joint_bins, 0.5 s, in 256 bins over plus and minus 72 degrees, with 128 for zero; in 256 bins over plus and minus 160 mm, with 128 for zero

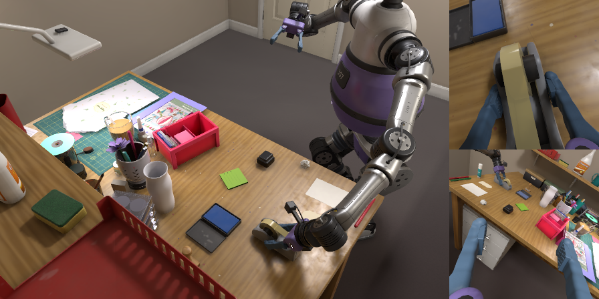R joints 28 48 -23 142 -109 52 -8, 386 -84 264, 42 86 -28, 91 -39 18, 100. L joints 57 58 -49 24 -64 78 -93, 546 642 26, 48 -48 -73, -71 -71 0, 57. Torso joints 158. Camera 717 1225 941, -4 -73 -68, -100 8 -4

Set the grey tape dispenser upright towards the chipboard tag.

128 128 128 128 128 128 128 255 126 135 129 143 129 126 137 122 128
